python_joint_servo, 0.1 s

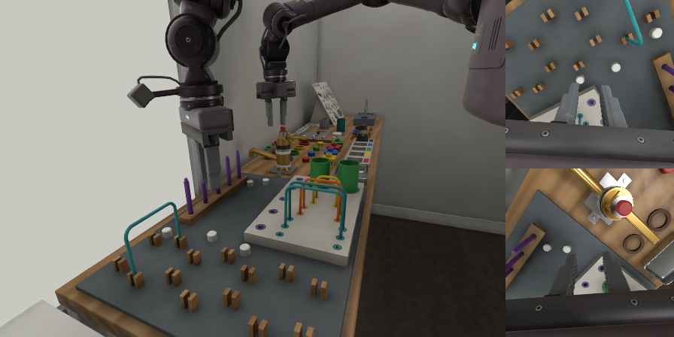R joints 119 36 -129 85 -71 25 -1, 555 -264 190, 0 0 -100, -70 -71 0, 32. L joints 115 33 -121 98 -70 18 29, 504 166 168, 0 -1 -100, 83 -56 0, 26. Torso joints 734. Base. Camera 249 496 327, 44 -83 -33, -89 -45 -5
right.servo_j([2.073, 0.635, -2.251, 1.477, -1.241, 0.428, -0.016])
right.gripper.move(0.032)
left.servo_j([2.007, 0.571, -2.118, 1.710, -1.217, 0.319, 0.502])
left.gripper.move(0.026)
torso.move(0.734)
base.move(0.000, 0.000, 0.000)

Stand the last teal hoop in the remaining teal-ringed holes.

left.servo_j([1.977, 0.555, -2.143, 1.550, -1.224, 0.345, 0.607])
